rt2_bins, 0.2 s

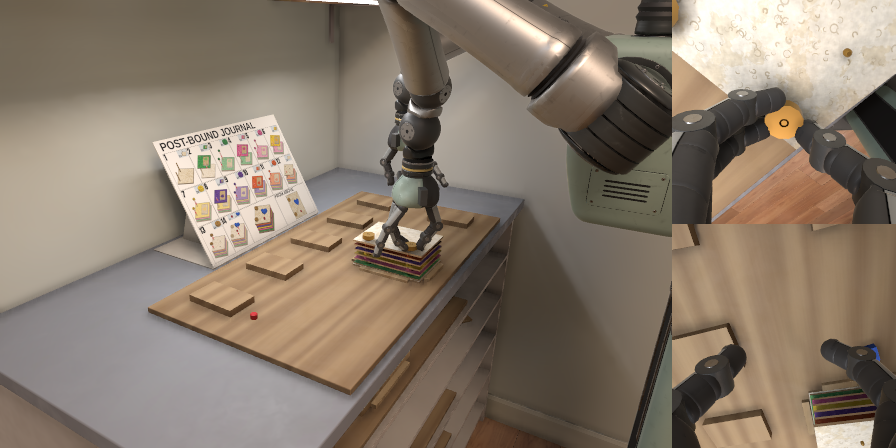R 537 -216 992, 0 0 -100, -99 13 0, 52, tips 0 -36 145, 23 103 129, 0 34 147, -23 103 129. L 399 46 953, 0 -1 -100, -78 -62 1, 15, tips 0 17 144, 23 -8 146, 0 -16 146, -23 -78 145. Base. Camera 49 948 1373, 47 -80 -37, -86 -51 1

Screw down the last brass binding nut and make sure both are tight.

0 128 128 128 128 128 128 150 128 128 128 128 128 128 128 128 128 128 128 128 129 128 128 128 128 105 255 128 128 128 128 128 128 128 128 128 128 128 128 128 128 128
